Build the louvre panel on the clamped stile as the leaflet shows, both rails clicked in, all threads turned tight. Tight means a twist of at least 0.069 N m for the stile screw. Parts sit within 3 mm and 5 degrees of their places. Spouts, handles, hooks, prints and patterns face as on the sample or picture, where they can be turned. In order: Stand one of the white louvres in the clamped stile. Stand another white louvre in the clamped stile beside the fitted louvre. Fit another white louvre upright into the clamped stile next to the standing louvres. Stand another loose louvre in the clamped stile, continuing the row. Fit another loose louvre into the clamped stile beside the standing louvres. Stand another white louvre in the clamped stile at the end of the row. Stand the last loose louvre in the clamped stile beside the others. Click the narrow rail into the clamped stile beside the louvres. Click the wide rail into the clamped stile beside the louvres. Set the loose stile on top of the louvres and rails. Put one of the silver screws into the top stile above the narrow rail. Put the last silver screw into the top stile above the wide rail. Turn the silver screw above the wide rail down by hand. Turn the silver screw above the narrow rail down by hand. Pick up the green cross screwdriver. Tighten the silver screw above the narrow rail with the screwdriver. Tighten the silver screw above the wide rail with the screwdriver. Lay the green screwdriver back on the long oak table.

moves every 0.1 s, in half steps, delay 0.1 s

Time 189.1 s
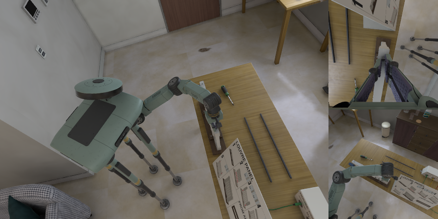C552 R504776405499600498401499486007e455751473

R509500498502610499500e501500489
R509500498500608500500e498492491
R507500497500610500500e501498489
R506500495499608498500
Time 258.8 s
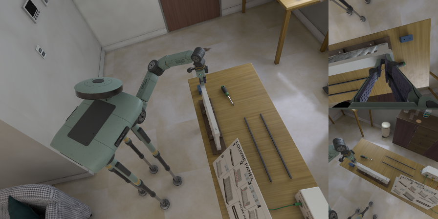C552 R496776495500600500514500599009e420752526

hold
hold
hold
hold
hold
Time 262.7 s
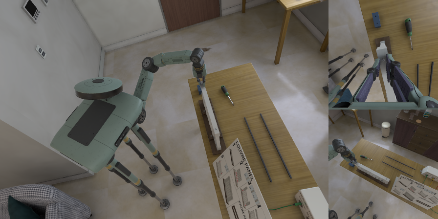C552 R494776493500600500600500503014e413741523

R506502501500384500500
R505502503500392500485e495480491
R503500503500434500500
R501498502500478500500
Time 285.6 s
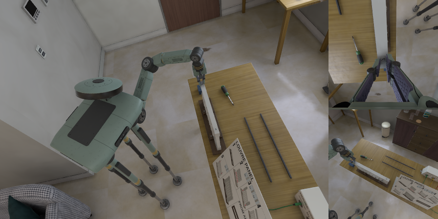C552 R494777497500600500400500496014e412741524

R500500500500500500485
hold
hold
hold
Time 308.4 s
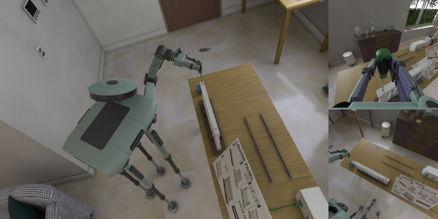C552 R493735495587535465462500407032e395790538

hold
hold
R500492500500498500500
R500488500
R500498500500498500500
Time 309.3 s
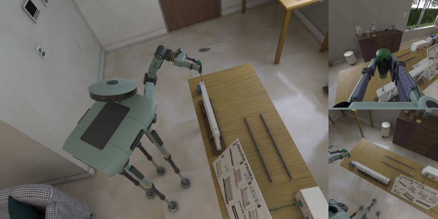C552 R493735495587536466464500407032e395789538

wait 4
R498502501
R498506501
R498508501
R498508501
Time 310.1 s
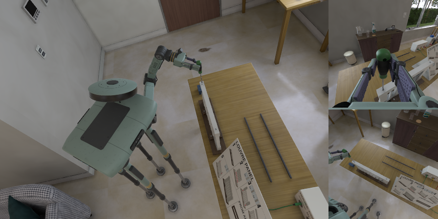C552 R493736496587536466464500407032e394791538

R497510500
R498510501
R498510501
R500510500
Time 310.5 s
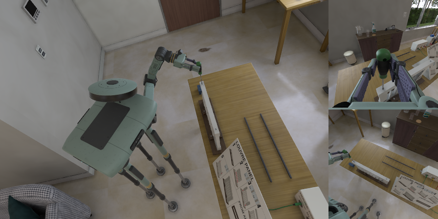C552 R492739496587535466464500407032e394793538

R500508500
R501500502
hold
R500500500500500500500
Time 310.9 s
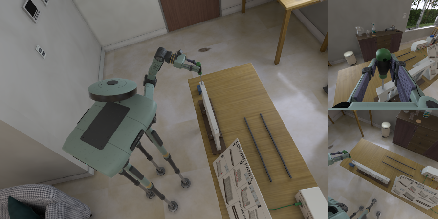C552 R492739496587535466464500407032e393793537

hold
R500500500
hold
R500502500
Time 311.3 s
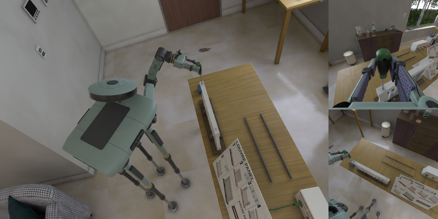C552 R492739496587535466464499407032e393793538

R500508500
R501510502501506502500
R504510502501520502500
R504510502501530502500
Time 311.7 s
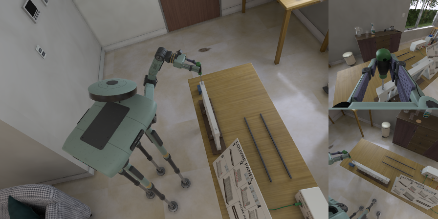C552 R492739496586534463460500408032e394794537

R505510503501534502500
R505510503501536502500
R505510503501536502500
R504510502501534502500
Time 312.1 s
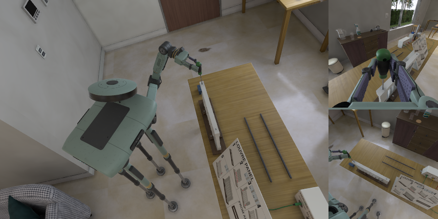C552 R492739496574534442438500422032e401797537

R506510501501534502500
R506510501503536503500
R507510502501536502500
R506510501501534502500
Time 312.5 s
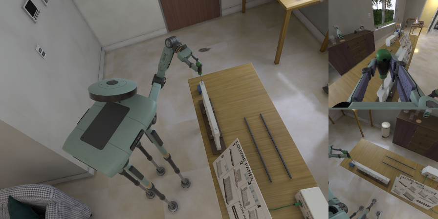C552 R493739497556534425420500440032e411796536

R506510501501534502500
R506510501501528502500
R504510499501514502500
hold
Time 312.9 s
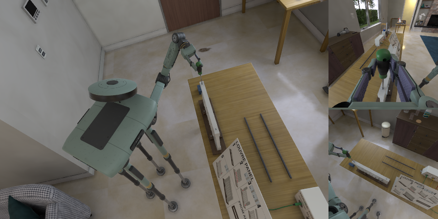C552 R493739497538534414409500459032e421792534

hold
R503510500
R503510500500494503500
R502510499501482502500
R502510499501478502500
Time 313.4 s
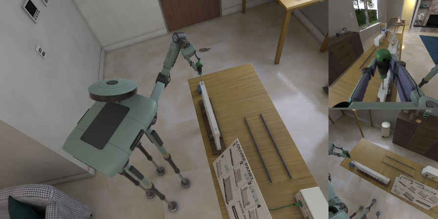C552 R493739497540534415409500458032e420792534

hold
R503508500
R503502500
R503492500
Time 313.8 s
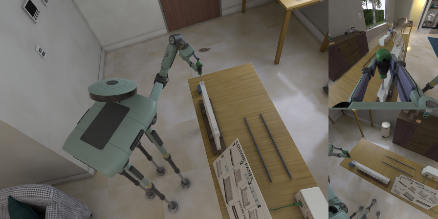C552 R493739497548534419414500449032e416794535

R502482499
R499476498
R500480500
R500488500
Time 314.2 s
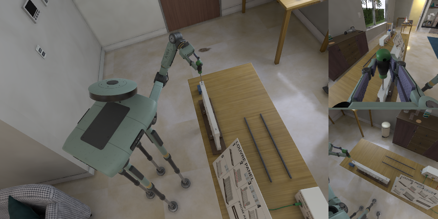C552 R493736497547535419414500449032e417790535

hold
R500498500
hold
hold
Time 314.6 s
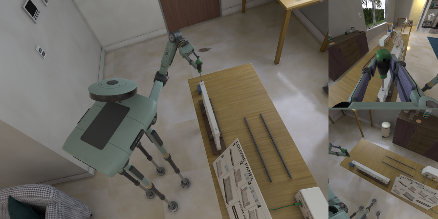C552 R493734497547535419414500449032e417789535

hold
R500494500499492498500
R501488502500484497500
R501486502501472494500
R501488502499460493500e455514508
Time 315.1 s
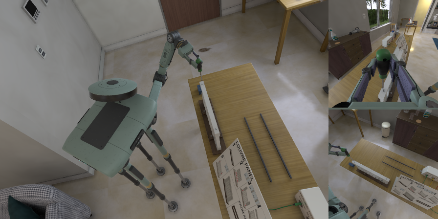C552 R493732497554535424418501442032e415789536

R503494503499452493500
R503498503501450494500
R503502500500450497500
R503502500500450497500
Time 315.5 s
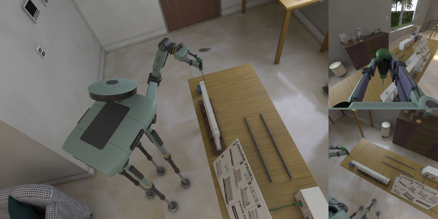C552 R494731497582532452449504414032e400790538

R502502499502448499500
R500502497502448499500e443456500
R502502496502448499500
R501502494498448501500
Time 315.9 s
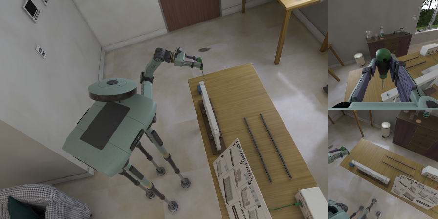C552 R495732497594531489486506401032e387781537

R498500494497448503500
R497502493497448503500e482402481
R495502491497448503500e500396474
R495504491494450502500
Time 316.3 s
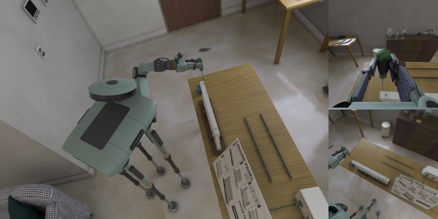C552 R494732495591533526526504403032e383759533

R494508492493452501500
R494512492493454501500e533418468
R496512495494466499500e545452482
R499512498496480501500e535480492
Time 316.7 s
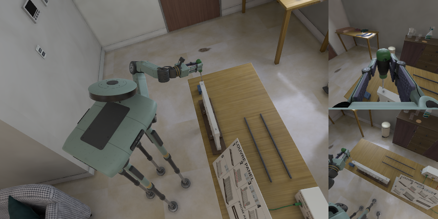C552 R493734494580534550553501415032e387744528

Re517494496
R499502498500498500500
hold
hold
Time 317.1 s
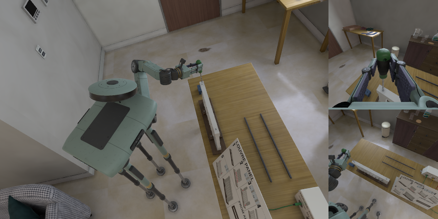C552 R493735494576535554558500419032e391742527

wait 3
R500502500
R500506500
R497508500
R496510498
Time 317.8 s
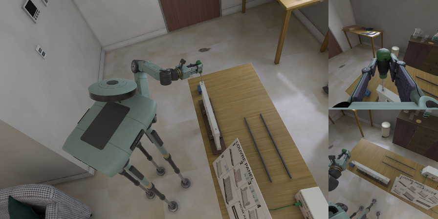C552 R493736494576535554558500419032e391742527

R499510498
R500512500
R500510500
R500508500
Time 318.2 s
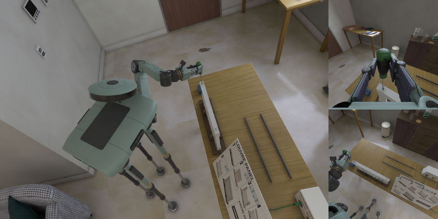C552 R493739493576535554558500418032e391743527

R500508500
R501500502
hold
hold
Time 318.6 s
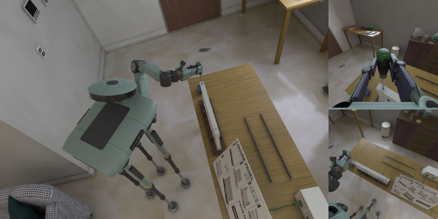C552 R493739493576535554558500418032e391743527

hold
R500500500
hold
R500502500
R500506500
R500510500500506500500
R500510503498520501500
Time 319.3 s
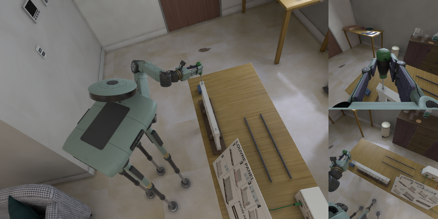C552 R492739493577534554558500418032e391743527

R501510504498532501500
R501510504498536501500
R501510504500536503500
R501510504500534503500
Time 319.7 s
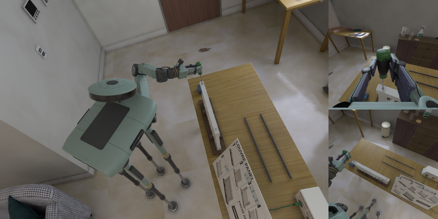C552 R492739494588534533535500406032e385760534

R502510506500534503500
R503510503500536503500
R503510503500536503500
R503510503500536503500
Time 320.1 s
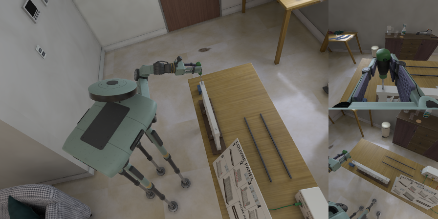C552 R492739494593534512513500401032e383772536

R504510505500536503500
R503508503500534503500
R503508503501528502500
hold
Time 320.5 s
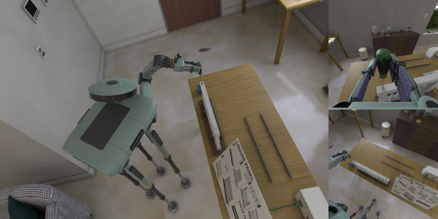C552 R492739495593534486485499401032e386787537

R503508500501506502500
hold
hold
R502508499501488502500
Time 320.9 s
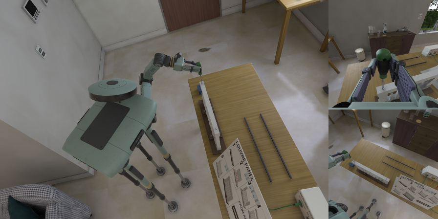C552 R492739495593534484483499401032e387787537

R502508499501476502500
R503508497501482502500
hold
R503502500
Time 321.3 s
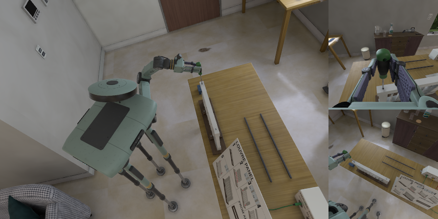C552 R492739495594534495495500400032e384783537

R503494500
R501484502e510486500
R500478500e510484500
R500480500e509482498
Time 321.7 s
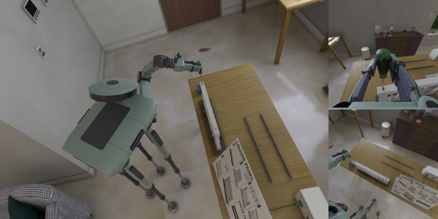C552 R492737495593535495495500400032e385781537

R500484500
R500490500
hold
hold
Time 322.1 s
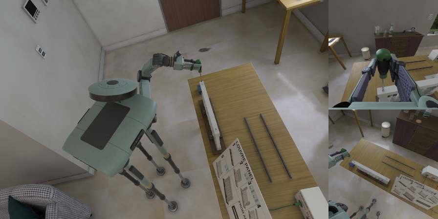C552 R492734495594535495495500400032e386778537

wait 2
R500492500
R500488500500498500500
R502502499
R504520499500498500500
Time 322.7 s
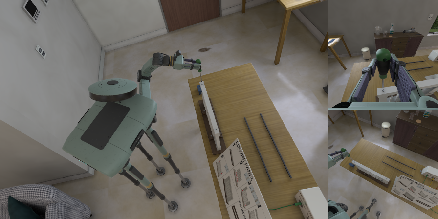C552 R492733495594535495495500400032e386777537

R503518500500498500500
R500508500
hold
hold
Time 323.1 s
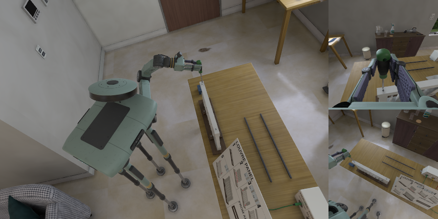C552 R493736495594535497497500400032e386778537

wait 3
R500502500
R497504500
R496508501
R496510501
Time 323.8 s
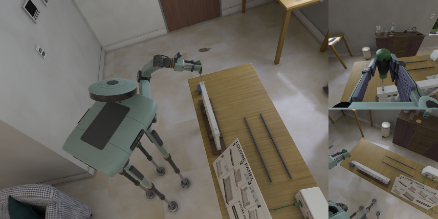C552 R492736495594535497497500400032e385779537

R497510500500500497500
R499510498
R500510500500500500500
R500510500
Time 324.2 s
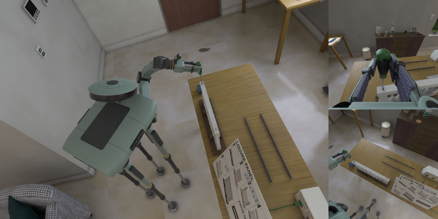C552 R492739495594534497497500400032e384781537

R500508500
R500500500
hold
hold
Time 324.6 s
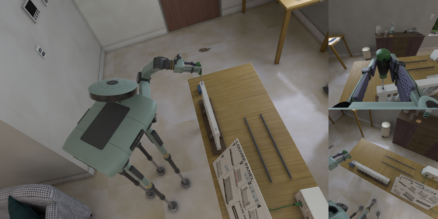C552 R492739495594534497497500400032e384782537

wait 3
R501504502
R501508502500502500500
R501510502500514500500
R503510503501528502500
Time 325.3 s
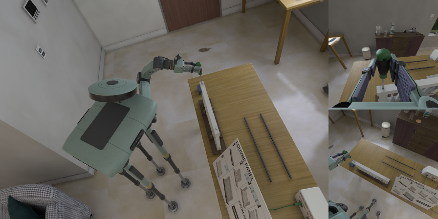C552 R492739495594534496496500400032e384782537

R504510505500534503500
R504510505500536503500
R504510502501536502500
R504510502501536502500
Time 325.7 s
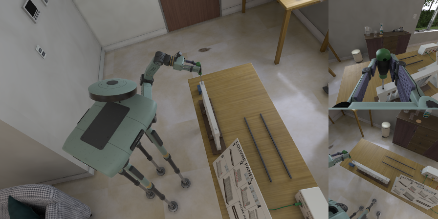C552 R492739496590534472471499404032e390792537

R504510502501538502500
R505510503501538502500
R505510503501536502500
R505510503501538502500
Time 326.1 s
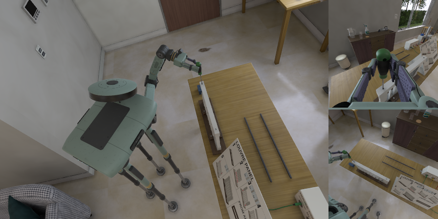C552 R492739496580533450447500415032e398796537

R506510501501538502500
R506510501501534502500
R504510499501522502500
R503510500501510502500
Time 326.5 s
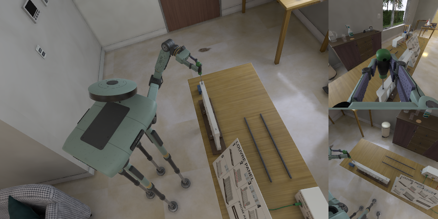C552 R492739497567533434430500429032e405796537

hold
hold
R503510497501490502500
R502510496501478502500
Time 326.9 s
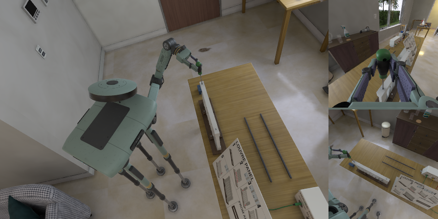C552 R492739497565533431427500431032e406796536

R502510499501482502500
R503510500
R504504499
R504496499
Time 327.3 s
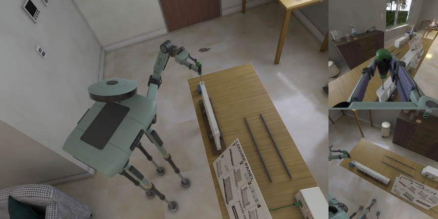C552 R492739497572533439435500424032e402797537

R503486500501500502500
R500476500
R499476498
R500482500
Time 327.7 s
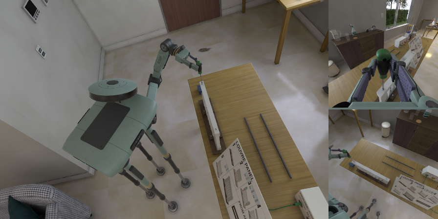C552 R493736497571535439435500424032e403793537

hold
R500498500
hold
hold
hold
